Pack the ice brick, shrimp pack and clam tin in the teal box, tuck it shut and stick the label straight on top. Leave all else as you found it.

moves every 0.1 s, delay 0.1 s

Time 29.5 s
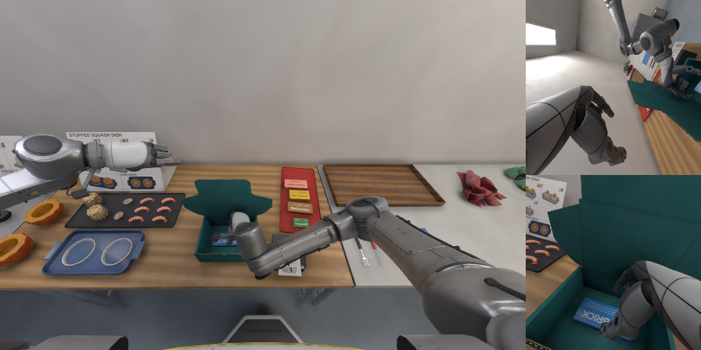C546 R466659329459591500502501600041t512511634i516590635m507547580r489543571e574608313 L425591352527572564405531506041t512488634i516410636m506453580r489456572e343557250 E500546

R545483494500489500500e552473500
R552489494500489500500e560472492
R556493495500490500500e561472486
R557495496499493500500e560472480
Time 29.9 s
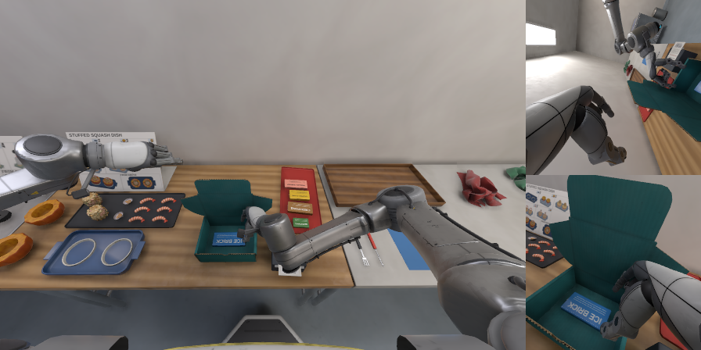C546 R483650327460591495488500599041t512511634i516590635m507547580r489543571e594597313 L425591351527572564405531506041t512488634i516410636m506453580r489456572e343557250 E500546

R557497498499495500500e557472475
R555496500e552470473
R551496507500498500500e545469475
R546496515e536469478
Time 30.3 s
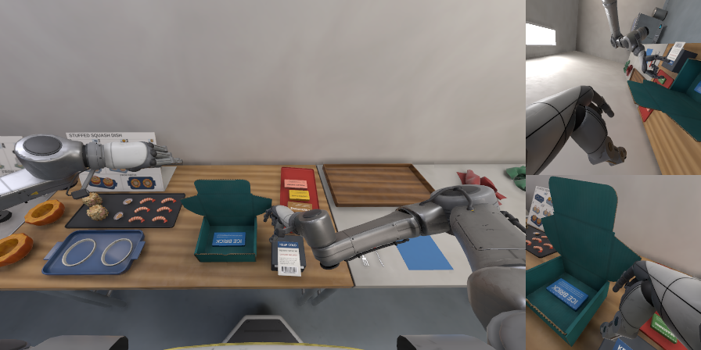C546 R506649326460591492480500598041t512511634i516590635m507547580r489543571e618586303 L425591352527572564405531506041t512488634i516410636m506453580r489456572e342557250 E500546

R538495527e525468487
R531493537
R526493545499502500500
R523494549500504500500
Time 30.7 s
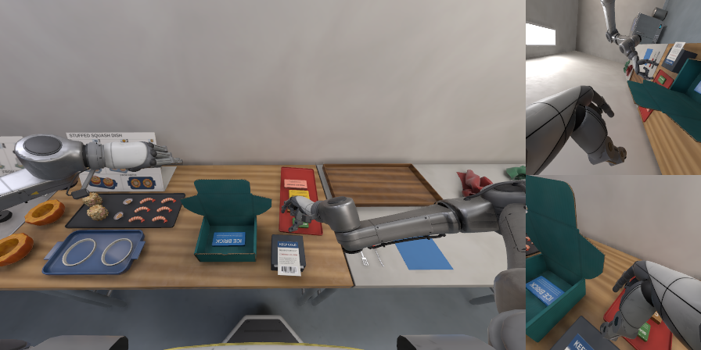C546 R522647337460591491479500598041t512511634i516590635m507547580r489543571e629573297 L425591352527572564405531506041t512488634i516410636m506453580r489456572e342557251 E500546

R521496550500505500500e496484509
R519499550501506500500e493487512
R516501551501507500500e489495514
R514504551501509500500e486501515
